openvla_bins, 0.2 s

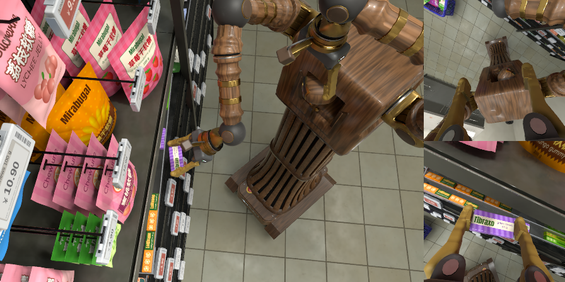R -108 51 996, -77 35 53, -14 -91 39, 79. L 206 -139 719, 1 39 92, -64 -70 31, 100. Camera 2208, -1 -39 -92

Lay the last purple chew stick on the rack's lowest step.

124 133 155 128 135 143 173 128 128 128 128 128 128 255
